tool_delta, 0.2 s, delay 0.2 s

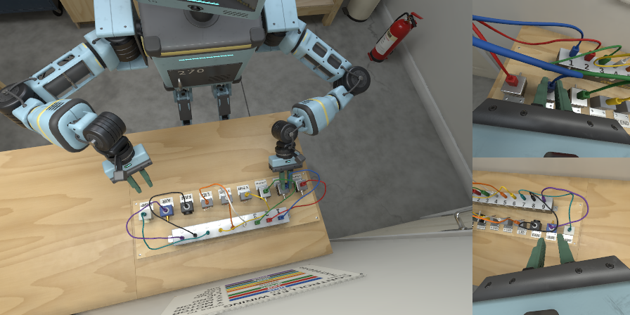R -209 750 171, 25 87 -42, -85 -1 -53, 24. L 263 903 214, 15 63 -76, -98 -1 -20, 15. Base. Camera 1847, 8 94 33, 100 -9 0

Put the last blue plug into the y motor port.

R500500500 L491500509500497500485 B500500500
